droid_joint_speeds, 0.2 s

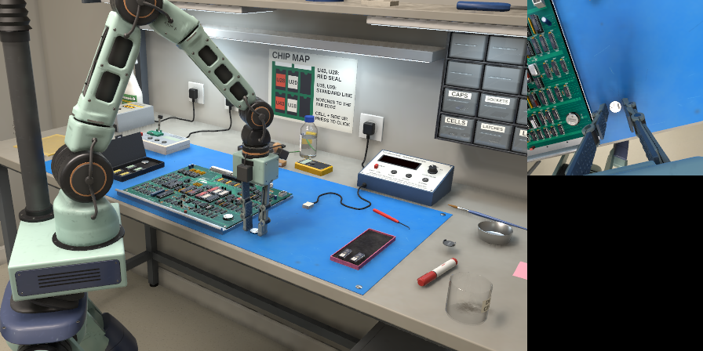R joints -14 17 -8 123 4 40 -33, 415 50 22, 0 1 -100, 59 -80 0, 33. Torso joints 339. Base. Camera 84 -1146 617, 26 90 -35, 96 -28 1

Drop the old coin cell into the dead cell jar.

[0.00, 0.00, 0.00, 0.00, 0.00, 0.00, 0.00, 0.88, 0.000, 0.000, 0.000, 0.00]
